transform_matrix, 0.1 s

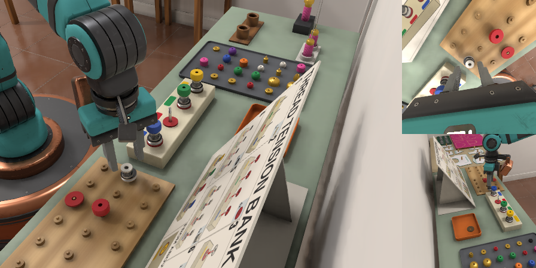R 682 10 64, 0 0 -100, -22 -98 0, 39. Camera 1079 -226 536, -50 54 -68, 72 70 2
matrix: 0.976 -0.220 -0.004 0.682 -0.220 -0.976 0.001 0.010 -0.004 0.000 -1.000 0.064; gripper: 0.039

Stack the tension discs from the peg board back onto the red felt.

matrix: 0.976 -0.219 -0.003 0.683 -0.219 -0.976 -0.001 0.010 -0.002 0.001 -1.000 0.062
